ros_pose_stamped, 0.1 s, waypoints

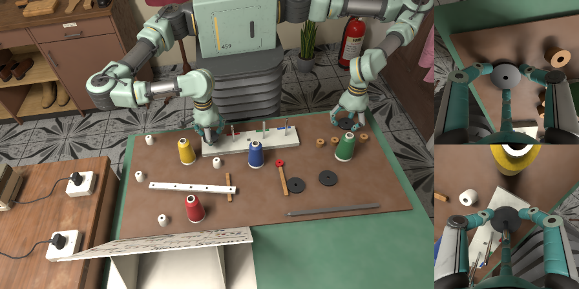R 350 -140 77, -1 0 -100, -100 1 1, 50, tips 0 -33 146, 28 16 146, -30 16 146. L 322 363 24, 0 0 -100, 93 38 0, 55, tips 0 33 147, 31 -18 147, -33 -19 147. Base. Camera 1073 -63 878, -64 -5 -76, 6 99 -12
right_pose: {position: {x: 0.3495, y: -0.1396, z: 0.0774}, orientation: {x: 0.703, y: -0.711, z: -0.004, w: 0.005}}
right_gripper: {position: 0.0504}
right_thumb: {thumb_x: 0.0000, thumb_y: -0.0329, thumb_z: 0.1463}
right_index: {index_x: 0.0283, index_y: 0.0157, index_z: 0.1462}
right_middle: {middle_x: -0.0303, middle_y: 0.0160, middle_z: 0.1463}
left_pose: {position: {x: 0.3221, y: 0.3629, z: 0.0239}, orientation: {x: 0.559, y: 0.829, z: -0.002, w: 0.002}}
left_gripper: {position: 0.0555}
left_thumb: {thumb_x: 0.0000, thumb_y: 0.0332, thumb_z: 0.1466}
left_index: {index_x: 0.0310, index_y: -0.0181, index_z: 0.1466}
left_middle: {middle_x: -0.0328, middle_y: -0.0193, middle_z: 0.1470}
base: {forward: 0.0000, left: 0.0000, turn_left: 0.000}

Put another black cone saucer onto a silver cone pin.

right_pose: {position: {x: 0.3495, y: -0.1399, z: 0.0450}, orientation: {x: 0.703, y: -0.712, z: -0.003, w: 0.003}}
right_gripper: {position: 0.0358}
right_thumb: {thumb_x: 0.0000, thumb_y: -0.0248, thumb_z: 0.1440}
right_index: {index_x: 0.0207, index_y: 0.0097, index_z: 0.1437}
right_middle: {middle_x: -0.0218, middle_y: 0.0105, middle_z: 0.1438}
left_pose: {position: {x: 0.3218, y: 0.3637, z: 0.0227}, orientation: {x: 0.561, y: 0.828, z: -0.001, w: 0.001}}
left_gripper: {position: 0.0373}
left_thumb: {thumb_x: 0.0000, thumb_y: 0.0282, thumb_z: 0.1467}
left_index: {index_x: 0.0279, index_y: -0.0157, index_z: 0.1465}
left_middle: {middle_x: -0.0295, middle_y: -0.0169, middle_z: 0.1469}
base: {forward: 0.0004, left: -0.0002, turn_left: 0.000}
